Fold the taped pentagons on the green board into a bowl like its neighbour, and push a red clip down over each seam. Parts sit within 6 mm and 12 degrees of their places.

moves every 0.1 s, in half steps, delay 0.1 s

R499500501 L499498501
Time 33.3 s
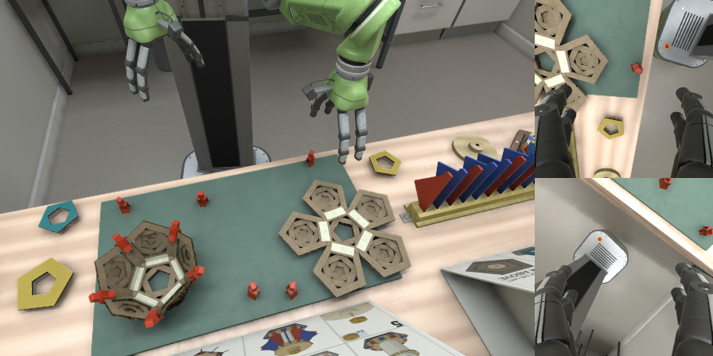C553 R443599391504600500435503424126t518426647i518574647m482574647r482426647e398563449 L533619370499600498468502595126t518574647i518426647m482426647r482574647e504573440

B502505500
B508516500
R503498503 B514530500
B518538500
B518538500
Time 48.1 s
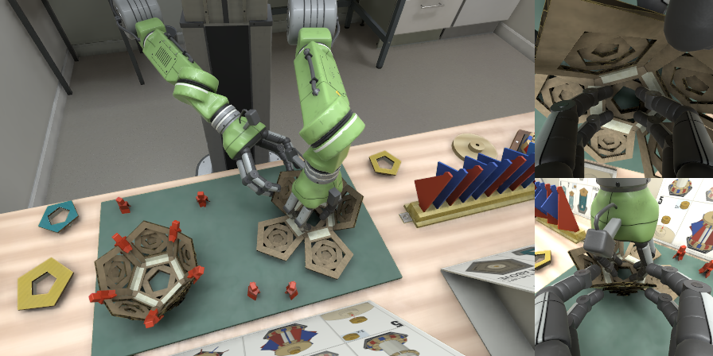C553 R504627345571546447440500420057t518464646i518536646m482536647r482464646e417592442 L520643332500600499581500558027t518522647i518479647m482478647r482521647e518578410

R468498525504500507500 L500508506501504499500
R465500522507498510500 L500508506501512499500m500498501
R466502515509496511500 L500506506501526499500
R473512508509494511500 L500506506501548499500
R483520500507494513500 L500506506501568499500
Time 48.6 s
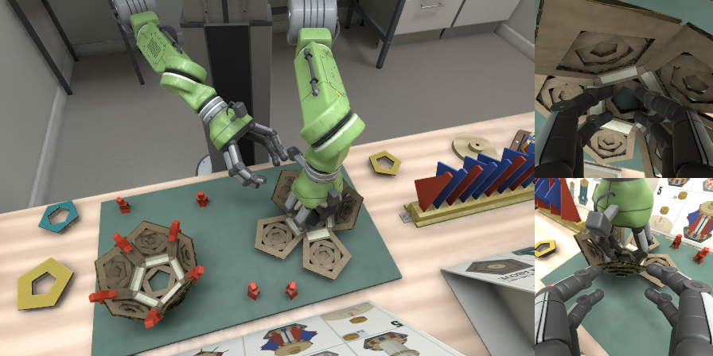C553 R497628350569552450441501419057t518464646i518536646m482536647r482464646e413591448 L520643332500600499586501551026t518521647i518479647m482478646r482521647e518578410

R491526495506494511500 L502506504501588499500m500498501
R497524492506496508500 L502506504501602499500
R503524494506498508500 L502506504501608499500
R507524496506500508500 L500508506501610499500m500499501
R508520497504500507500 L500508506501610499500
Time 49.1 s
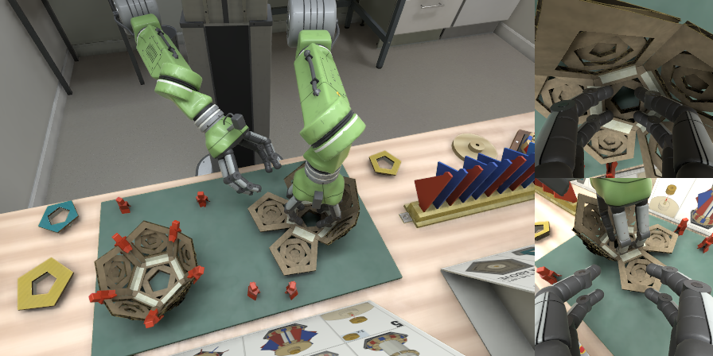C553 R494634349566561456444501417057t518464646i518536646m482536647r482464646e416591444 L520643332500600500597500476026t518521647i518479647m482479646r482521647e518579410

R507514498503500506500 L500506506501606499500
R504508498 L500506506501596499500
L500506506500580500500m500497501
L502506504499556499500
R499498501 L503506506499536499500
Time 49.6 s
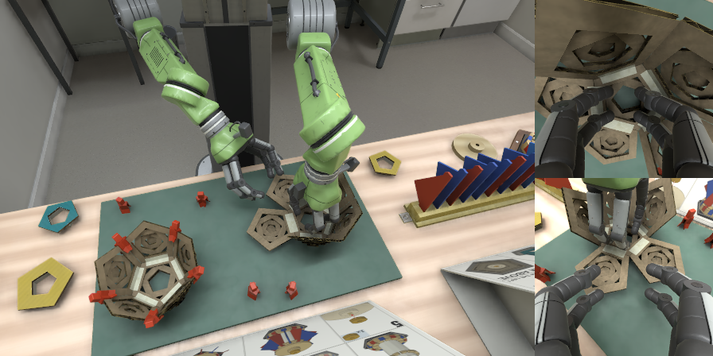C553 R496638348563565457444500417057t518464646i518536646m482536647r482464646e417591442 L520643332499600500540500409025t518521647i518479646m482480646r482521647e518581409

Lm500496501
L502508504501506499500
hold
hold
Lm500496502
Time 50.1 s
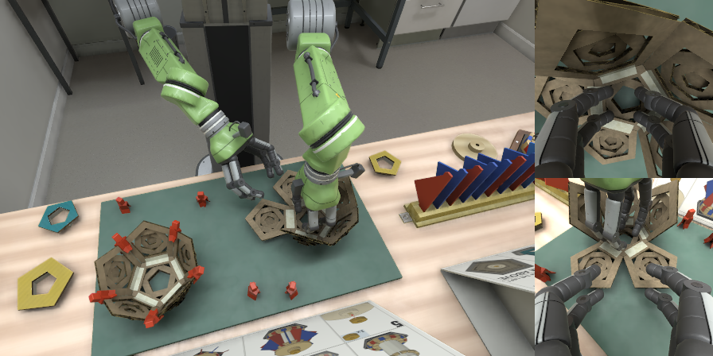C553 R495637348563564457444500417057t518464646i518536646m482536647r482464646e417591442 L520643332500600500530500405025t518521647i518479647m482479646r482521647e518581409

hold
R501500501
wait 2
R501500501
R500506503500502500500
R500512503 Lm500495502
R502518504500504500500
R503520503
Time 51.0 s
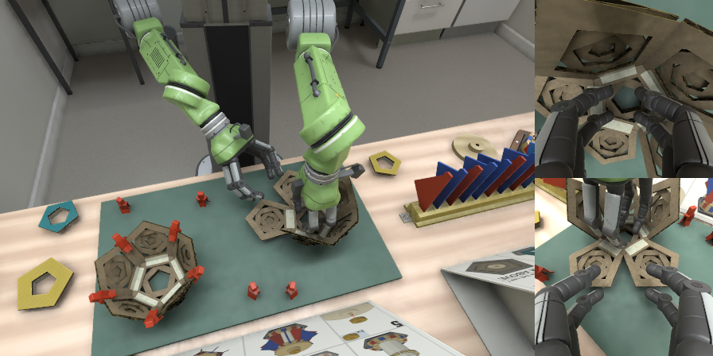C553 R496640349563565456443500418057t518464646i518536646m482536647r482464646e417591442 L520643332500600500530501405026t518521647i518479647m482479647r482521647e518581409

R504520501499502499500
R504518498
R508512494
R513504493
R510496495
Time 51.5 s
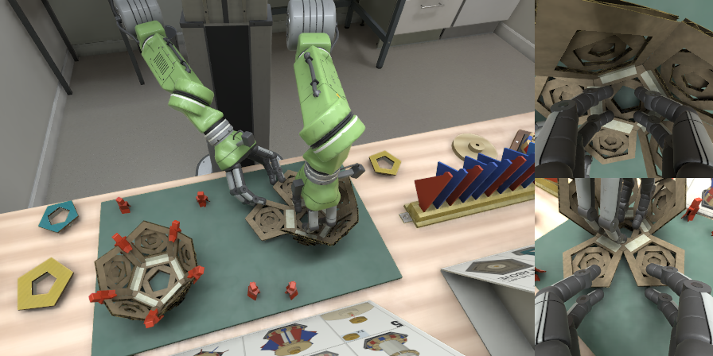C553 R497644348563564455442500418057t518464646i518536646m482536647r482464646e417592441 L520643332500600500530501405026t518521647i518479647m482479647r482521647e518581409

R504490498497500497500
R503484497497500494500
R504482496496500493500
R507476496496500493500 Lm500494502
R508472494494500492500m500499499
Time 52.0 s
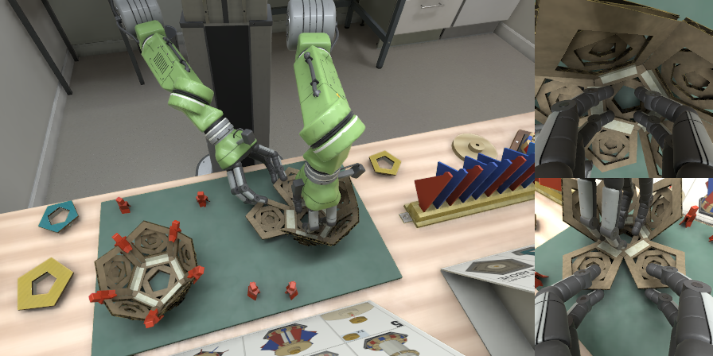C553 R498641347565561454442500419057t518464646i518536646m482536647r482464646e418592441 L520643332500600500530500405025t518521647i518480647m482480646r482521647e518581409

R510470495493500490500
R510468495493500490500 Li500499500
R511464494493500490500m500501500 Lm500494502
R514460491493500490500 Lm500493502
R515464490493500490500
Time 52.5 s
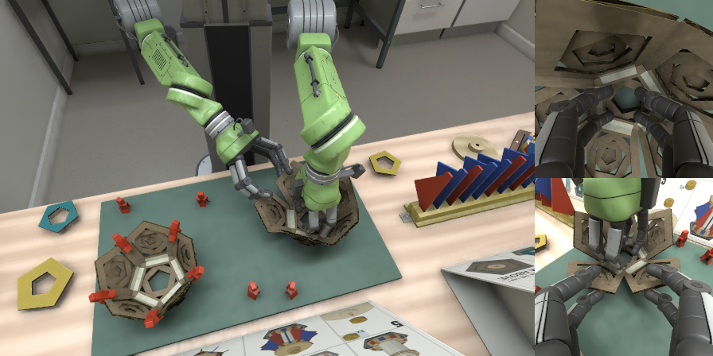C553 R501631345570552451442500419057t518464646i518536646m482534646r482465646e417591441 L520643332500600500530500405025t518521647i518479646m482480647r482521647e518581409

R515466490493500490500m500502501 L500506506i500499501
R517468488494500492500r500496501
R515474490496500493500r500496501
R503486500r500495501 L500502506
R489488509 L497494506
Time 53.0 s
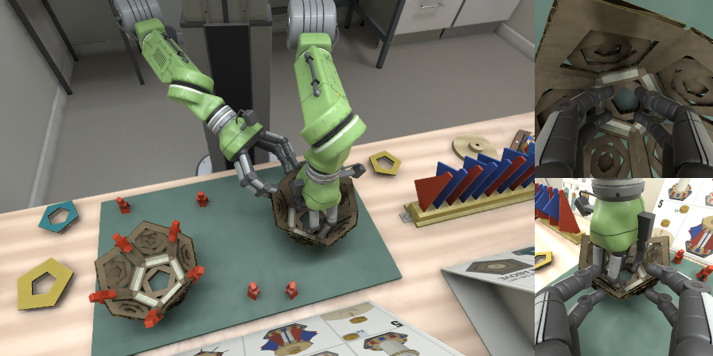C553 R504625343572546449442500418057t518464646i518536646m482536647r482466646e418591440 L521643332500600500530501405024t518521647i518480647m482477647r482521647e518581409

R475486518501500501500 L499480504i500497501m500496501
R470484523503500506500 L497466503
R478488518r500501500 L499472501i500500499m500503499
Rr500502500 Li500501499m500505499
hold
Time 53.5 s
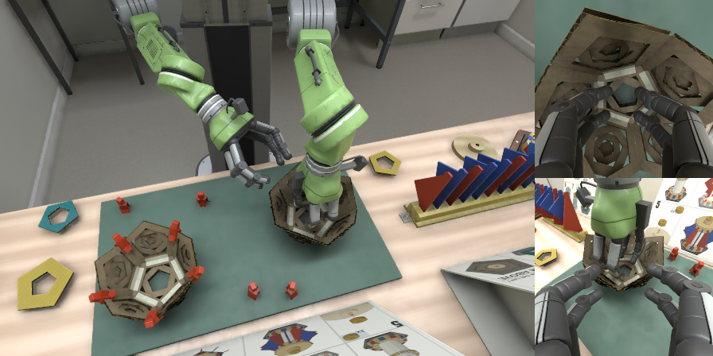C553 R499622346572548449442500418057t518464646i518536646m482536647r482462647e415591445 L520638333500600500530500405026t518520647i518478647m482475648r482521647e518580410

L501500501m500503499
R500500503
hold
R493496507501500501500t500505500i500495500m500495500r500506499 L497490503t500506500i500495500m500495500r500505500
R483490509502498504500 L497474503i500494500m500494500
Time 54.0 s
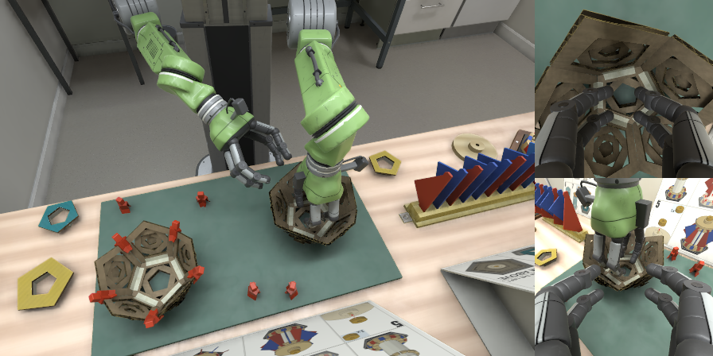C553 R499622347571548449442500418055t518465646i518535646m482536647r482465647e415590445 L520638333500600501530500405027t518522647i518478646m482478647r482522647e518580410

R466488509503498508500t500505500i500495500m500495500 L499460501497498500500t500505500r500505500
R446490504506496511500t500505500i500495500m500495500r500505500 L500452503496494502500
R426494499507494513500t500502500i500499500m500498500r500501500 L499444499492488503500
R409496494509492517500t500509498i500487497m500487497r500512497 L495436490487478505500
R399498490508492518500t500502500i500498500m500497500r500501500 L494432478485470507500
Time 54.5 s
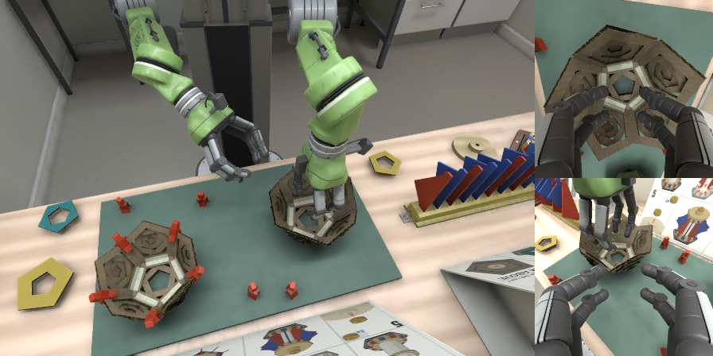C553 R483620347568558455446499416040t518472646i518528646m482528646r482472646e415589448 L520625331499600494538495408037t518527647i518473647m482473647r482527647e518577411

R396500484508492518500t500507498i500490498m500489497r500510498 L491432466482468510500
R396504484510494518500t500498501i500503502m500503501r500497502 L487436455482466510500e498486482
R395506483510494518500i500503501 L483442445482466510500e499488475
R396508482509492517500 L483454437482466513500
R396510482509492517500 L481468433481468515500
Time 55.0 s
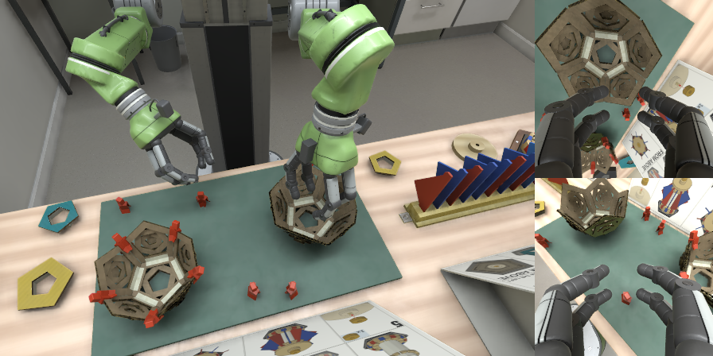C553 R459622344562570464451498413036t518474646i518526646m482525646r482474647e418588444 L517610320494598479562487423038t518527647i518473647m482473647r482527647e518574408

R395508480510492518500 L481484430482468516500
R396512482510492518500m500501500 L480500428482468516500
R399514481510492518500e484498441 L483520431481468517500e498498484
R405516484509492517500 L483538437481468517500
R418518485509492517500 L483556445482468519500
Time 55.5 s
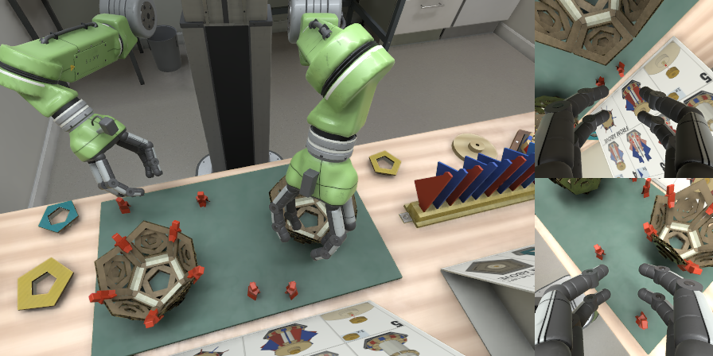C553 R430626338553581475459499409038t518473646i518527647m482527646r482473647e415586428 L512612299488591460585489449038t518527647i518473647m482473647r482527647e518572400

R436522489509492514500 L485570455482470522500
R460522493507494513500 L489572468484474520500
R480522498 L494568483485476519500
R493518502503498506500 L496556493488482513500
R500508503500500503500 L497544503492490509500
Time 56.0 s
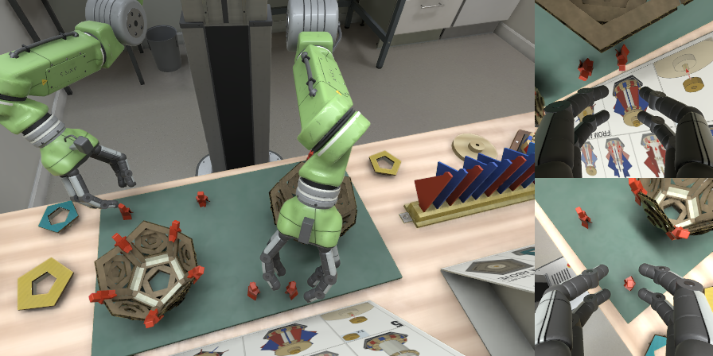C553 R420632337547586482463501407038t518473646i518527647m482527646r482473647e413585422 L509628290485583447596499471038t518527647i518473647m482473647r482527647e517577402

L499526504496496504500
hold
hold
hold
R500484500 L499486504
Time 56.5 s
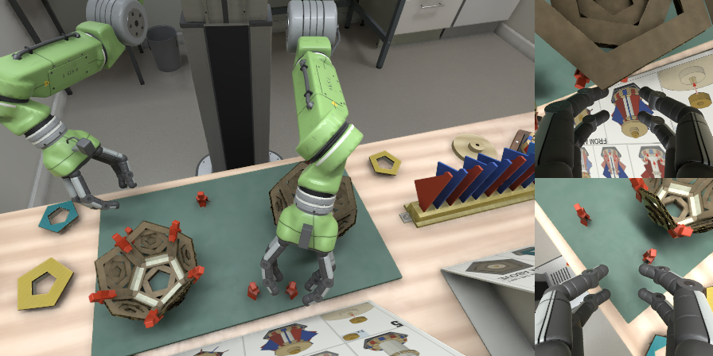C553 R420632337546587482463500407038t518473646i518527647m482527646r482473647e413586422 L508632291484582445596500473038t518527647i518473647m482473647r482527647e517578403

R499466501 L496470510497502500500
R496442499 L489454526496504502500e499512524
R496422496 L480448544494506503500e495520540
R500408486 L465446563494506503500
R509402479 L454452578494506503500
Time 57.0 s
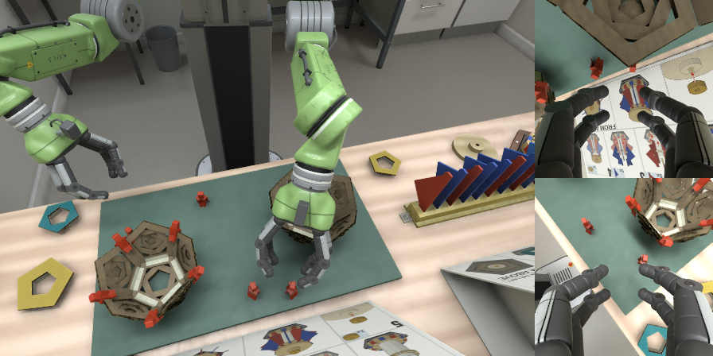C553 R419619335546587481463500407038t518473646i518527647m482527646r482473647e412582420 L505622297482580443595500470038t518527647i518473647m482473647r482527647e517581408

R528408471e496468452 L444464585494506503500
R549418466e504468455 L437472587493506504500e494514544
R571432466e513472457 L432480584493508504500e492518575
R584442467 L427486580493508504500
R590456472 L421492577493506504500
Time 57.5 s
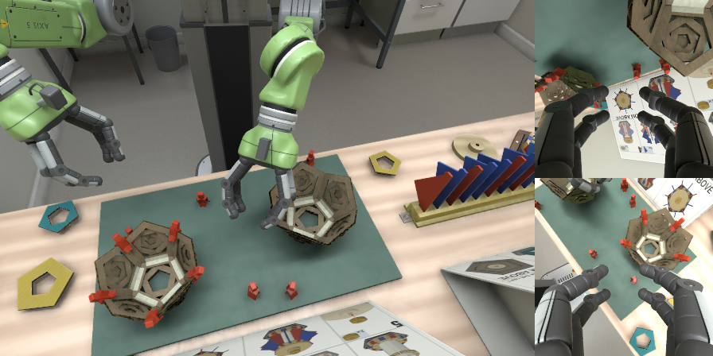C553 R433597326546587482463500407038t518473646i518527647m482527646r482473647e414572408 L487614320476576439593501464038t518527647i518473647m482473647r482527647e514587432

R586464476 L417496570494506503500
R572476483 L411500562494508503500
R555484489 L405506553493508504500
R537492493 L399512542493506504500
R523494497 L398518530493506504500
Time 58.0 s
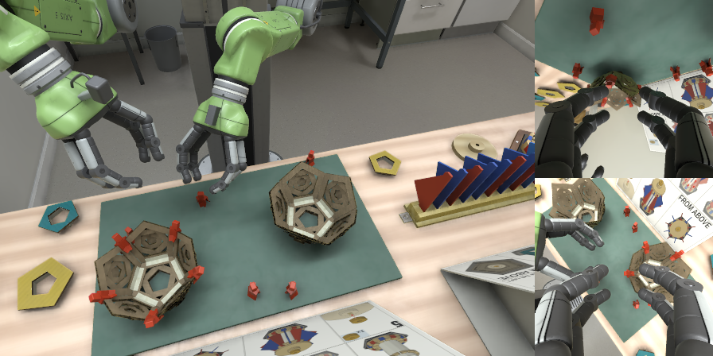C553 R449591322546587482463500407038t518473646i518527647m482527646r482473647e418569403 L466614334471572436592501460038t518527647i518473647m482473647r482527647e514588441

R508496500 L399524514493508504500
L398528500492508503500
L399532484492508503500
L404534470493508504500
L417534460493506504500
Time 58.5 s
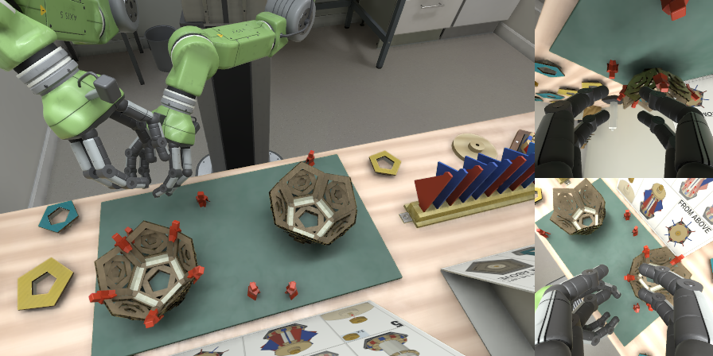C553 R451591321546587482463500407038t518473646i518527647m482527646r482473647e419569403 L437622332465566434589500454038t518527647i518473647m482473647r482527647e507589434

L431534457494506503500
L448530459493506502500
L465524467494504503500
L483522481496504502500
L494520492
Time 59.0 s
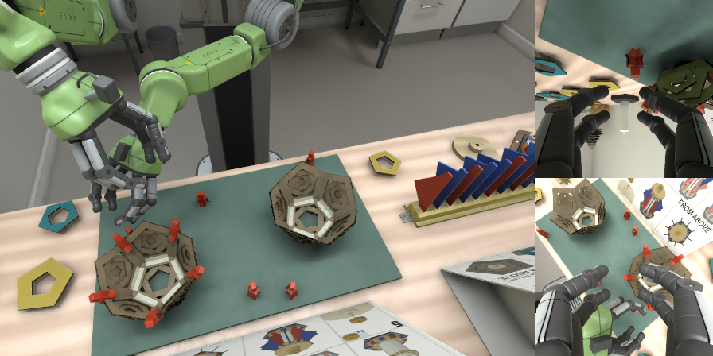C553 R451591321546587482463500407038t518473646i518527647m482527646r482473647e419569403 L424630323461562432587500450038t518527647i518473647m482473647r482527647e498587425

L500512497499500501500
L503504500499500501500
hold
hold
hold
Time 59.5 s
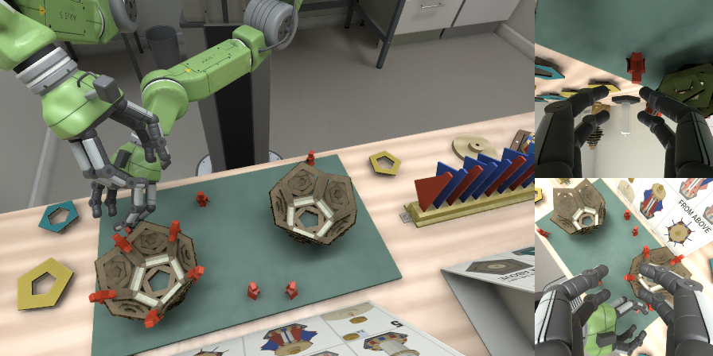C553 R451591321546587482463500407038t518473646i518527647m482527646r482473647e419569403 L424632323461562432586500450038t518527647i518473647m482473647r482527647e498587425

L501498501
L503498500
R503498503
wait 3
L503488503503496500500
L503478506504492501500
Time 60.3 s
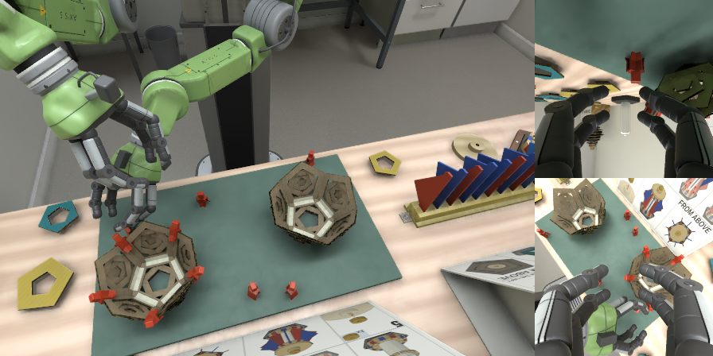C553 R451591321546587482463500407038t518473646i518527647m482527646r482473647e420569403 L424632322461562432587500450038t518527647i518473647m482473647r482527647e498587424

L507472513509486503500
L516474521514480502500
L531472532517474502500
L546474541520470502500
L559476548520466502500
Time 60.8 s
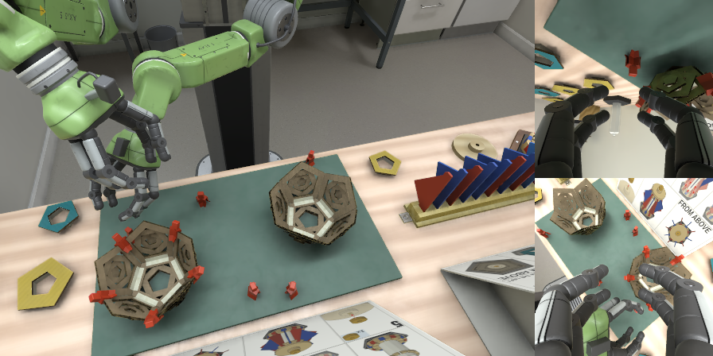C553 R451591321546587482463500407038t518473646i518527647m482527646r482473647e419569403 L427626326469567433593505463038t518527647i518473647m482473647r482527647e498586426

L568478551520464502500
L575482552518464501500
L581484552517464502500
R507504498500506500500 L585484550516464501500
R517510491499512501500 L588486550514462500500
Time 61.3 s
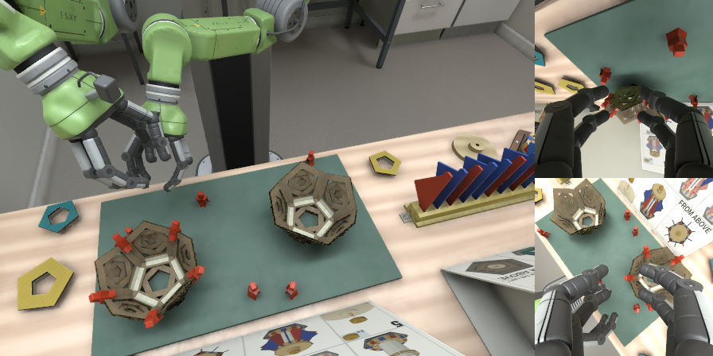C553 R451591321546587482463500407038t518473646i518527647m482527646r482473647e419569403 L445621339487578438599512494038t518527647i518473647m482473647r482527647e505586434

R536524479499518501500 L589486549514462500500
R553538465499524501500 L592488548513460498500
R568550454499530499500 L595490546513460498500
R575558450496532499500 L596492544510460498500
R578562450496532499500 L596492544508460497500
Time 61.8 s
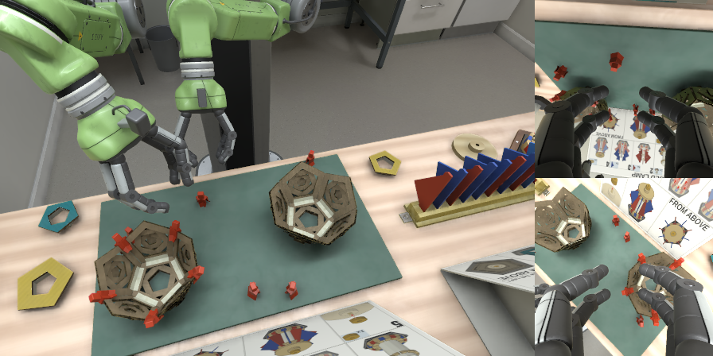C553 R463600312542587473445500417038t518473646i518527647m482527646r482473647e426573400 L471618352508585448594511532038t518527647i518473647m482473647r482527647e514585444

R576562448496530499500 L599494544507460496500
R576562448494530497500 L597496543507460496500e522496529
R575564450493532496500 L597498540506460494500e518498528
R572566453493532496500e524506489 L597502537504460493500e515498528
R568564454493530493500 L597506537504460493500
